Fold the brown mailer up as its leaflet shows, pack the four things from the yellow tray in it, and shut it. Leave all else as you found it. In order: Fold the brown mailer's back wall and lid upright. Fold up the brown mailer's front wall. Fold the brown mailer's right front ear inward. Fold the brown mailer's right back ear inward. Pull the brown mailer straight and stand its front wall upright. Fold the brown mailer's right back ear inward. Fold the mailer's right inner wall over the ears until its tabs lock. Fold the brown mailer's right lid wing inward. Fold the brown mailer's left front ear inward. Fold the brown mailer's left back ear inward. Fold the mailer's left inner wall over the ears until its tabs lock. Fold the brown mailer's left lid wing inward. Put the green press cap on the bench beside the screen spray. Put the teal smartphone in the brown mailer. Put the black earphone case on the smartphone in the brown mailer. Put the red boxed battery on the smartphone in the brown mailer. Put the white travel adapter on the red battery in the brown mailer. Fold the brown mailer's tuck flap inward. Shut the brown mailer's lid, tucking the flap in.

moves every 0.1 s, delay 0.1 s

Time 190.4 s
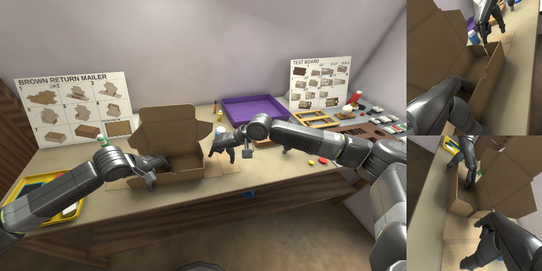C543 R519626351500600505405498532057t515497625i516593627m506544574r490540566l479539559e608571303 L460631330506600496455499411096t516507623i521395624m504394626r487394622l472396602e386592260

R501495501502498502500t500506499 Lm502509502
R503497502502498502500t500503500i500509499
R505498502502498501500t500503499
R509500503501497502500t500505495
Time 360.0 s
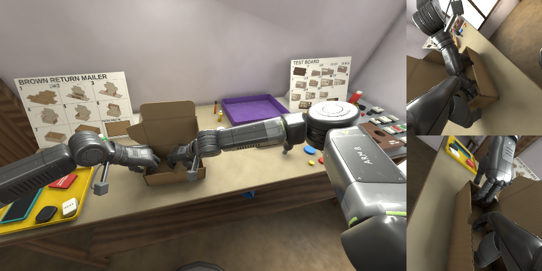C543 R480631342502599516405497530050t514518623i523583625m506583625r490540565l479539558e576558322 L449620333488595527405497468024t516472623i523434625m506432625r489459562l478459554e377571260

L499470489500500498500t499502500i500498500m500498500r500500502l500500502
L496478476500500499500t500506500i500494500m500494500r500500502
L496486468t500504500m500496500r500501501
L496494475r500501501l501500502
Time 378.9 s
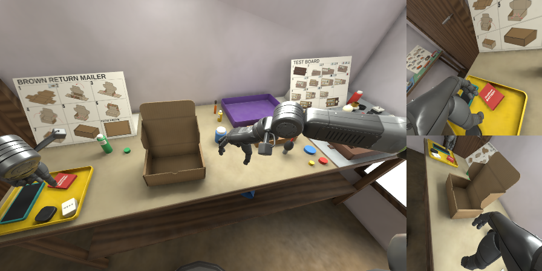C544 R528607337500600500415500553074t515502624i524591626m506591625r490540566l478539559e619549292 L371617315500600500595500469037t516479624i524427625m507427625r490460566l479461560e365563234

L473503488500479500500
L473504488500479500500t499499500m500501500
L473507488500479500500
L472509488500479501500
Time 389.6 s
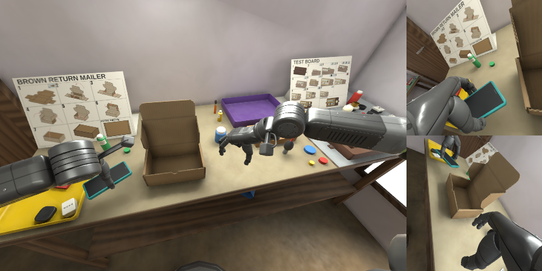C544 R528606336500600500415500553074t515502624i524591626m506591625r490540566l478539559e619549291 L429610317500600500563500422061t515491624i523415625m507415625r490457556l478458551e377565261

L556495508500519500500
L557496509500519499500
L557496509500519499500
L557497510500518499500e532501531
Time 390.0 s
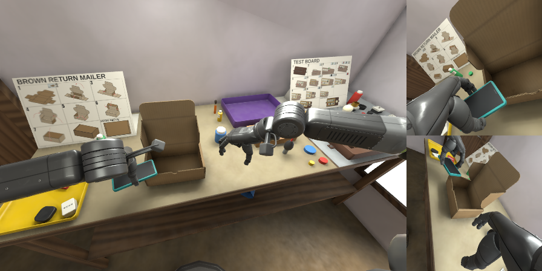C544 R528606336500600500415500553074t515502624i524591626m506591625r490540566l478539559e619549291 L451608321500600499541499409061t515491624i523415625m507415625r490457556l478458551e388566274

L552498513501516500500e533498529
L546498517501514500500e531497525
L534498525501510500500e526498519
L522498532500506499500e521498514
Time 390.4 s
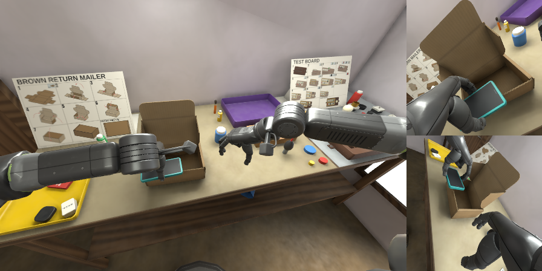C544 R528606336500600500415500553074t515502624i524591626m506591625r490540566l478539559e619549291 L469608325499600500523500403061t515491624i523415625m507415625r490457556l478458551e397565282

R499499499 L510502535
L504508532
L500516524
L499524515
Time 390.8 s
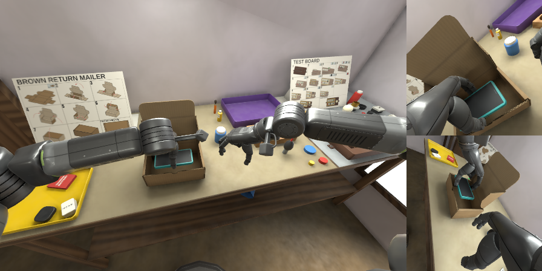C544 R528606336500600500415500553074t515502624i524591626m506591625r490540566l478539559e619549291 L475609338500600499517499402061t515491624i523415625m507415625r490457556l478458551e404565287

L497531507
L498535502e501517497
L498534499e501516497
Re499496501 L499529499e502514497
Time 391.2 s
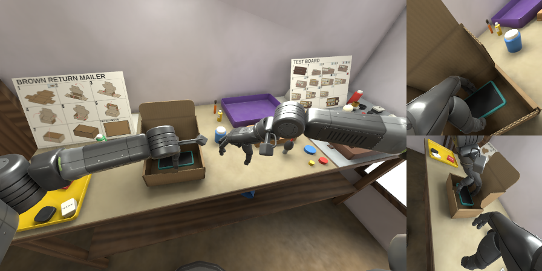C544 R528606336500600500415500553074t515502624i524591626m506591625r490540566l478539559e619549291 L475621342500600499517499402061t515491624i523415625m507415625r490457556l478458551e406571286

L499522499e502512497
L499516499e502509498
L499508498
hold
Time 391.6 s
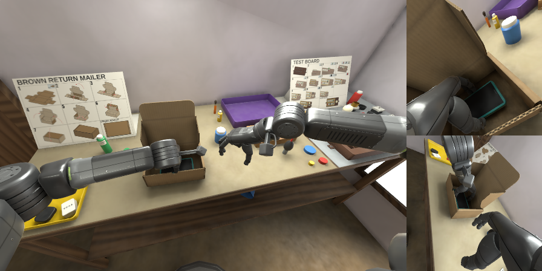C544 R528606337500600500415500553074t515502624i524591626m506591625r490540566l478539559e619548291 L475631343500600499518499402061t515491624i523415625m507415625r490457556l478458551e406576285

L500499499
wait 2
Lt500492500i500504500m500504500
Lt501500500i501500500m500501500
Lt500501500i500499500m500499500
Lt500501500i500498500m500498500
Lt500501500i499497500m500497500
Lt500502500i500497500m500496500
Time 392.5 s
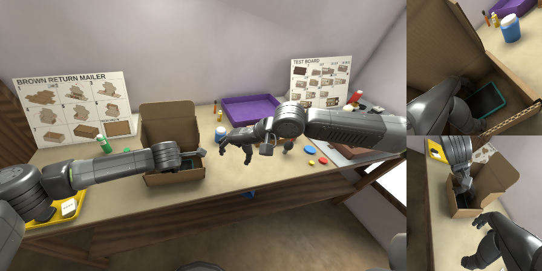C544 R528606336500600500415500553074t515502624i524591626m506591625r490540566l478539559e619548291 L475631342500600500518500402066t516494624i523413625m507414625r490457556l478458551e406576285

Lt500505500i500495500m500493500r500502504l501502502
Lt500504500i500497500m500493500r500501503l500501503
Lt500502500i500498500r500502507l501502506
Lm500496501r500500504l500501504
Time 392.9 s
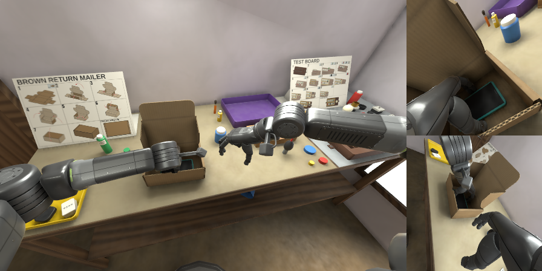C544 R528606336500600500415500553074t515502624i524591626m506591625r490540566l478539559e619548291 L475631342500600500518500402074t516498624i523409625m507408625r490458559l478459553e406576285

L499488499r500500504
L499469499m499498501r500500502l500500502
L499454499m499502500r500500502
L500452497m500503500e498474505
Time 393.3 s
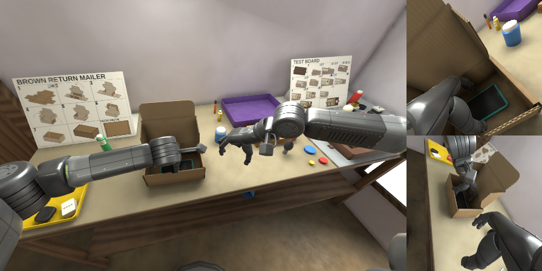C544 R528606336500600500415500553074t515502624i524591626m506591625r490540566l478539559e619548291 L475624342500600500518500402076t515498624i523409625m506405626r490459563l478460557e406574285

L500460491m500503499r500500502l500500501
L499468482m500502500r500501501
L495479472m500501500r500501501
L491487462500499500500r500501501l501500501
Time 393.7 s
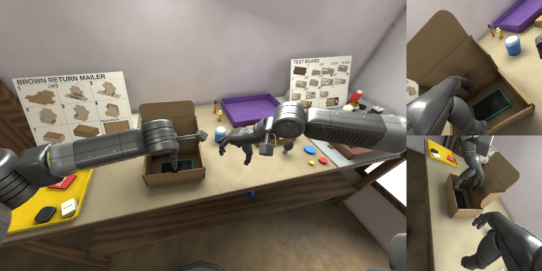C544 R528606336500600500415500553074t515502624i524591626m506591625r490540566l478539559e619548291 L475610338500600500518500402074t515498624i523409625m506408625r490459565l478460559e404566286

L482493460500497500500t500499500m500501500
L471497464500494500500e475498483
L459500473499490500500i500501500m500501500l500501500e471496478
L450501481499487500500
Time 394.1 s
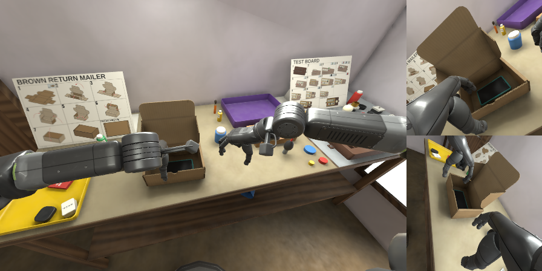C544 R528606336500600500415500553074t515502624i524591626m506591625r490540566l478539559e619548291 L465608323500600500525500403073t516497624i523409625m506409625r490460566l479460559e393565279

L445501487499486500500t499499500m500501500
L443501488500485500500
L445502488500485501500t500497500i500502500
L446503487500483501500t500492501i500504501m500503500r500500498l500500499e472498465
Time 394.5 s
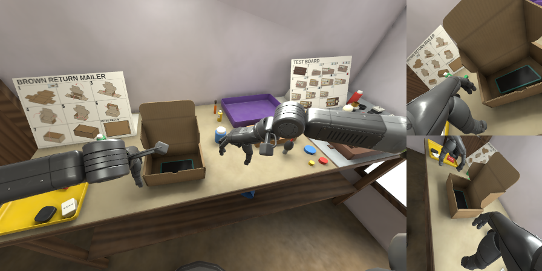C544 R528606337500600500415500553074t515502624i524591626m506591625r490540566l478539559e619548291 L447608319501600500541500409072t515497624i523410625m506410625r490460566l479461559e384565270

L450504487499483500500t500497500i500502500m500501500r500500499l501500500e477497467
L453506486500481500500t500501500m500501500r500500501e481498470
L456507485500481500500t500502500m500501500r500500501l500500501
L457507484500480501500t500501500
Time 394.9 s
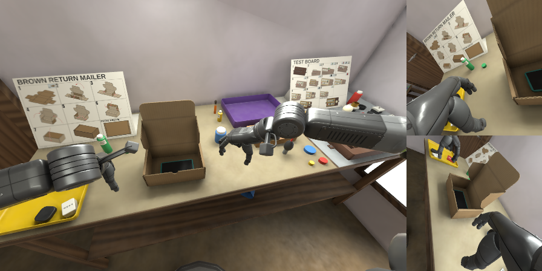C544 R528606337500600500415500553074t515502624i524591626m506591625r490540566l478539559e619548291 L428611315500600500561500421066t515493624i523413625m506412625r490460566l479461559e374565257

L457506484500479501500t500497500i500502500
L457505484500479501500t500492500i500504501m500503500r500500498l500499499
L457505485500480500500t500499500i500501500m500501500r499500500l501500500
L457505485500480500500m500501500r500500501
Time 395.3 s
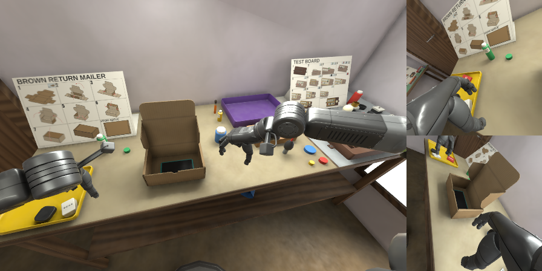C544 R528606337500600500415500553074t515502624i524591626m506591625r490540566l478539559e619548291 L409613308500600500582500443059t515489625i523415626m506414625r490460565l478461559e368565243

L458506485500480500500t500503500i501500500m500501500r500500501e492495475
L458506484499479500500
L458507484500479500500t500498500i500501500
L458509484500479501500t500492500i499504500m500503500r500500498l500499499
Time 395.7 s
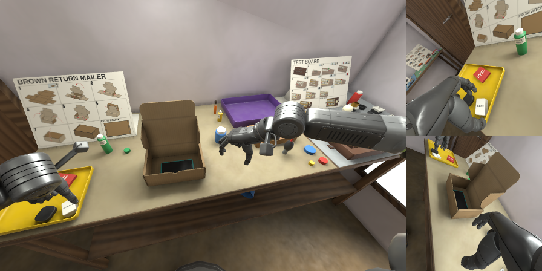C544 R528606337500600500415500553074t515502624i524591626m506591625r490540566l478539559e619548291 L395616303501600500593499464062t515492625i524415626m506415625r490460566l479461560e366564236

L457512485500480501500t500498500i500501500m500501500r500500499l500499500
L457515485500480500500t500492499i500504500m500505499r500500499l500500499
L466514487500484500500t500503500i500499500m500499500r500500501l500500501
L481508492m500499500
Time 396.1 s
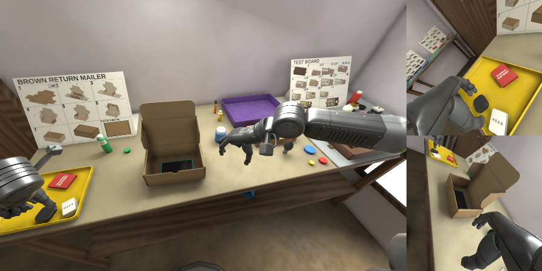C544 R528606337500600500415500553074t515502624i524591626m506591625r490540566l478539559e619548291 L379621297501600500600499490053t515486624i524418626m506418625r490460565l479461559e364564228

L495502498500497501500
hold
hold
hold
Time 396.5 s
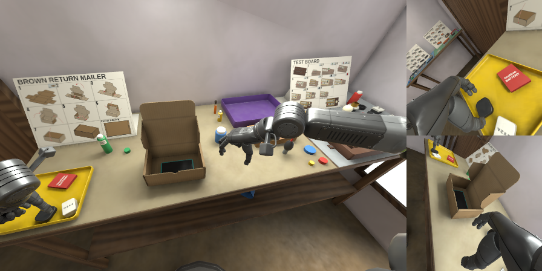C544 R528606337500600500415500553074t515502624i524591626m506591625r490540566l478539559e619548291 L376622296500600500600500495058t515490625i523416626m506416625r490460566l479461560e364564226

hold
L501506500500498500500
L501513500500497500500
L501517500500497500500
L500516500
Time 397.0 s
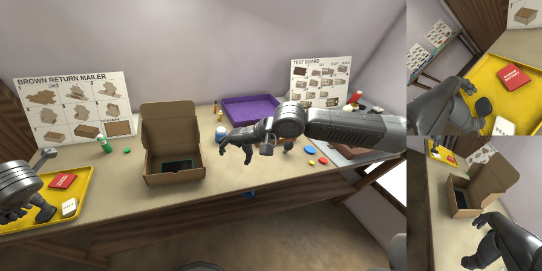C544 R528606337500600500415500553074t515502624i524591626m506591625r490540566l478539559e619548291 L376626296500600500600500498059t515490625i523416626m506416625r490460566l479461560e365566227

L500514499
L500511499
L500508500
L500506500
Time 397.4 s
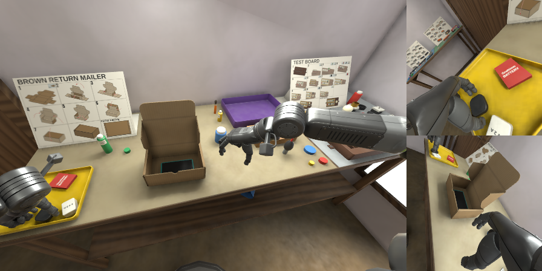C544 R528606337500600500415500553074t515502624i524591626m506591625r490540566l478539559e619548291 L376631296500600500600500499059t515490625i523416626m506416625r490460566l479461560e365567228

Le500498502
Lt501497500i500502500m501503500
Lt501496500m500502500l500500499
Lt501490500i500505500m500505500r500500498l500500498
